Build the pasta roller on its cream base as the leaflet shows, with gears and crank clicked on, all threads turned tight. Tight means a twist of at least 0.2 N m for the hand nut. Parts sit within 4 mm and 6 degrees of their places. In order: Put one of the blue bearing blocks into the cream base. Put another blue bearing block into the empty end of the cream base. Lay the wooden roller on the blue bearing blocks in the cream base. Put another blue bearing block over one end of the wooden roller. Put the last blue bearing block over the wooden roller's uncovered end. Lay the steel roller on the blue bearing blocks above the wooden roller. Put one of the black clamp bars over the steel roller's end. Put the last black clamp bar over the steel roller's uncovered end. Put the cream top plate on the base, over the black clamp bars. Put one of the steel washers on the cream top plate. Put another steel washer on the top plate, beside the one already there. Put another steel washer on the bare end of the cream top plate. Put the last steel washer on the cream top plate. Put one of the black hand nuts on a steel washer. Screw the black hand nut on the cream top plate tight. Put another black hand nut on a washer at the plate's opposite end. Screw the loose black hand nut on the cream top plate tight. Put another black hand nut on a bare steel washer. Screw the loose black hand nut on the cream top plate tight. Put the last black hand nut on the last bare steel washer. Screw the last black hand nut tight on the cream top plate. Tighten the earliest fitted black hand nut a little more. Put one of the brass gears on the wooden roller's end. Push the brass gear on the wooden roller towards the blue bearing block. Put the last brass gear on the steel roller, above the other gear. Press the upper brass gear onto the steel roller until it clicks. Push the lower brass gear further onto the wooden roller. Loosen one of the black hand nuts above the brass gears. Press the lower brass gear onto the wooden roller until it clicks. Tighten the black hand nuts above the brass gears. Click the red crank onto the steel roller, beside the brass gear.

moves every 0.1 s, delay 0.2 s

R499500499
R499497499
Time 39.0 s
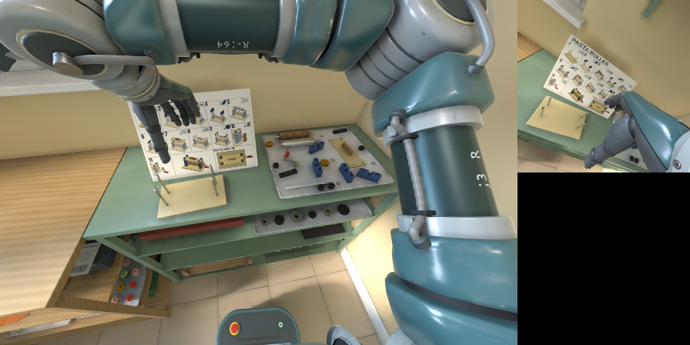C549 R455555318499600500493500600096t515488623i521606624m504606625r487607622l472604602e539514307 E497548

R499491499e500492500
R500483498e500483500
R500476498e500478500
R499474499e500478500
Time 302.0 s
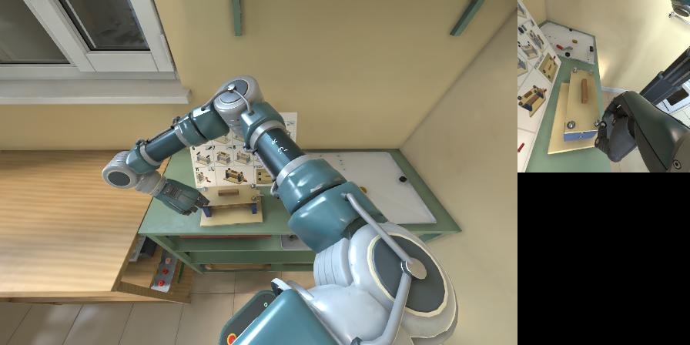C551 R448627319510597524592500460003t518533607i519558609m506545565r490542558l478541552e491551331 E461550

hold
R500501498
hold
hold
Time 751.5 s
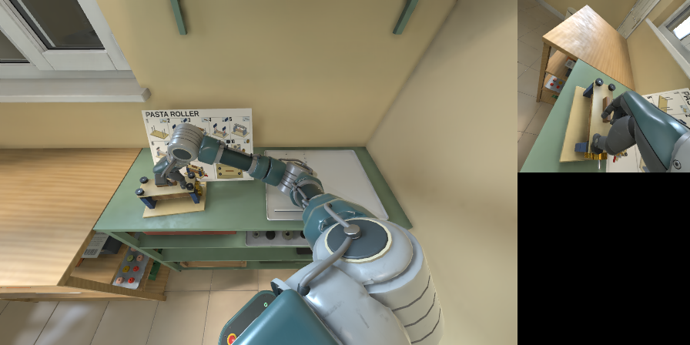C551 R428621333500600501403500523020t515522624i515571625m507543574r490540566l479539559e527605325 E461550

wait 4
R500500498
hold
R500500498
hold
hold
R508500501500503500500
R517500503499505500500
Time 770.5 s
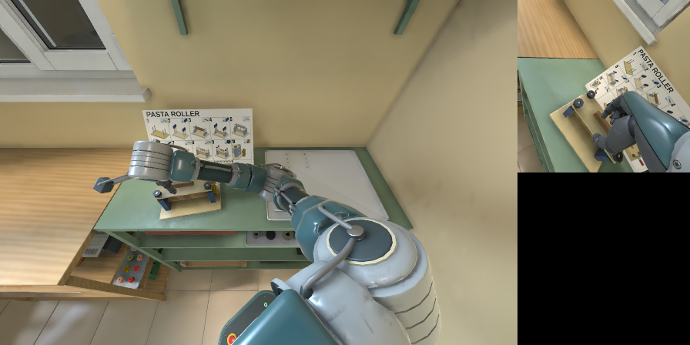C551 R428614327500600500447500585019t515523625i515571626m506544575r490540566l478539560e512606323 E461550

R523497507500502500500
R536498512500504500500
R544503515500507500500
R540517513500513500500
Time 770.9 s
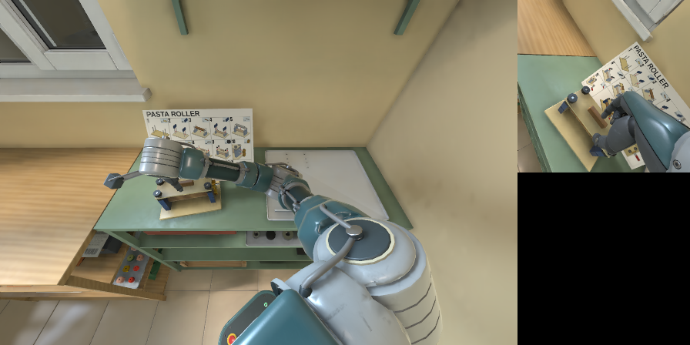C551 R435613330500600500449500586019t515523625i515571626m506544575r490540566l478539560e517606324 E461550

R530530509500516500500
R516531504500512500500
R505524501
R500513499
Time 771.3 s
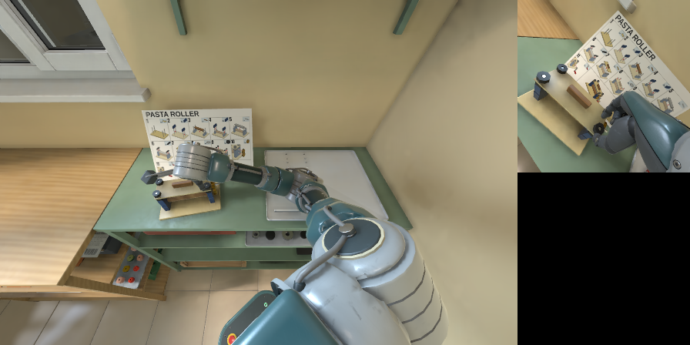C551 R450622336499600500465500594019t515523625i515571626m506544575r490540566l478539560e532610322 E461550

hold
hold
hold
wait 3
R499499499
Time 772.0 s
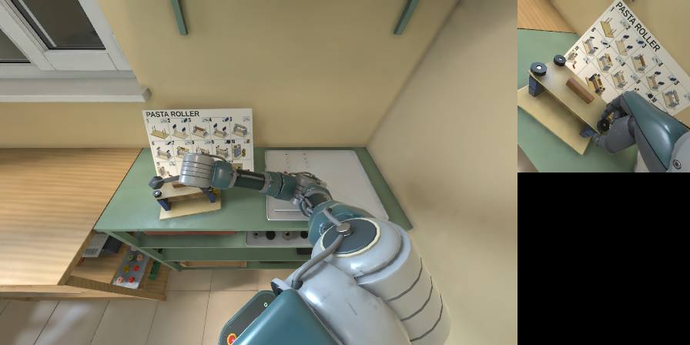C551 R451627336500600500467500594019t515523625i515571626m506544575r490540566l478539560e535612320 E461550

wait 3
R502499501
R503500503501501500500t500505500i500496500
R502500502501502500500t500507500i500494500
R501500500500503499500i500494500
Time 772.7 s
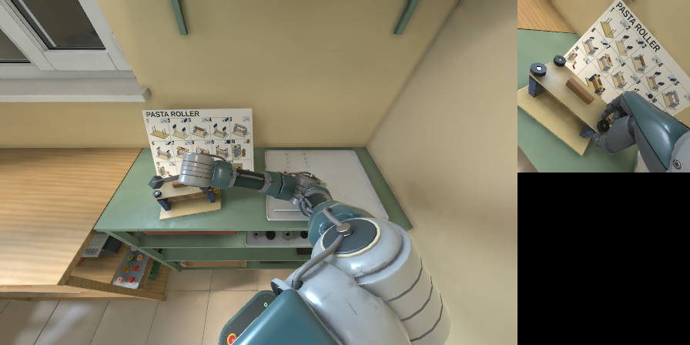C551 R451627337500600500467500594019t515523625i515571626m506544575r490540566l478539560e535612320 E461550

Rt500503500i501493500
R500499499500502500500t500500499i501493500
Rt500511497i501490497m500500499r500500499l501500499
R500500499500499500500t503529490i504474489m500500497r500500497l501501498
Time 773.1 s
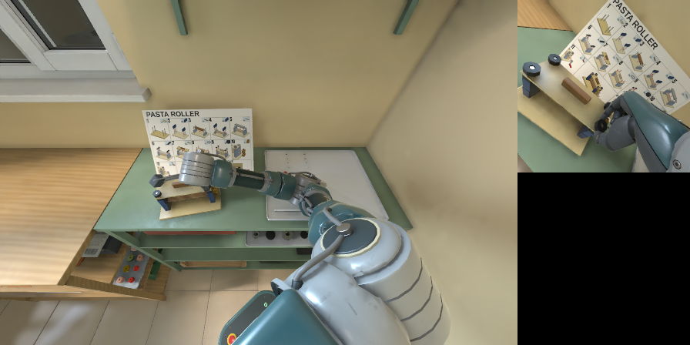C551 R451627338500600500470500595012t515527625i515565626m506543574r490540566l478539560e535612320 E461550

R500500498500492500500t506543479i508462478l501500497e509495503
R500499498500486500500t507546475i509459475m500500497r500500497l501500497
R500499498500482500500t507546475i509458474m500500497r500500497l501500497
R500499498500481500500t506545476m500500497r500500497
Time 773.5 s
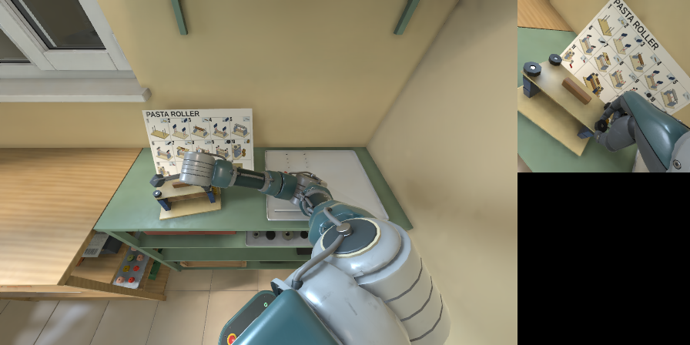C551 R452627338500600500467500594008t515529624i515562625m506544572r490540564l479539558e536612321 E461550

R499499499500481500500t504544476m500500497r500500497l500500498
R499500499500481500500m500500497r500500497l500500498
R498500498499481500500
R498500498499481500500t499542477m500500497r500501497l500501498
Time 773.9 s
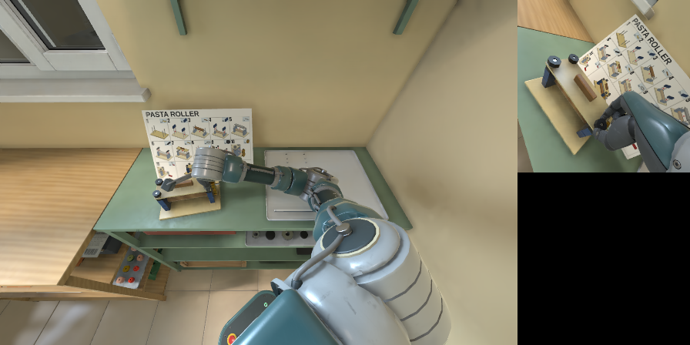C551 R451627338500600501443500582007t520531624i515563625m507544569r490540561l479539555e543608322 E461550

R498500498499481500500
R498500497499481500500t496541477i510456473m500500497
R498500497499481501500
R498500497499480501500t492541478m500501498r499501499l500501499
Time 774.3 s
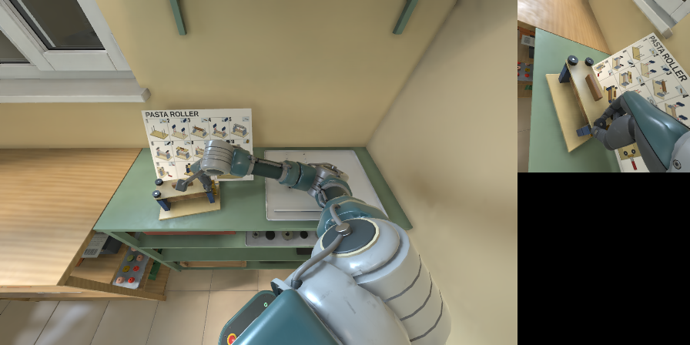C551 R451627338501600501423500563006t524533624i515563625m507544565r490541557l479540552e549605323 E461550

R498500496499480500500
R498500496499479500500
R498501496499472500500t489540478i509456472r500502499
R498501496499465500500
